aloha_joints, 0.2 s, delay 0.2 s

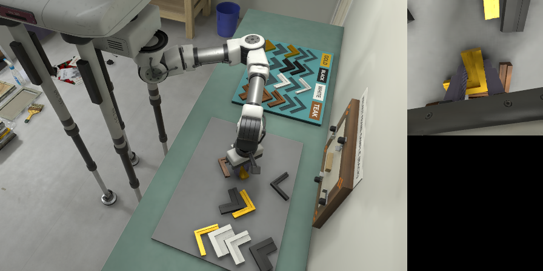R joints -32 96 89 113 84 88 -40, 651 -189 32, 0 0 -100, -65 -76 0, 28. Torso joints 601. Base. Camera 721 -730 896, -22 58 -79, 93 36 0
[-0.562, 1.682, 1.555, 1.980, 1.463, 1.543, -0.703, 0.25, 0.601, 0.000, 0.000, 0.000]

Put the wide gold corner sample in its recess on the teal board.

[-0.691, 1.724, 1.495, 2.033, 1.401, 1.571, -0.770, 0.16, 0.601, 0.000, 0.000, 0.000]
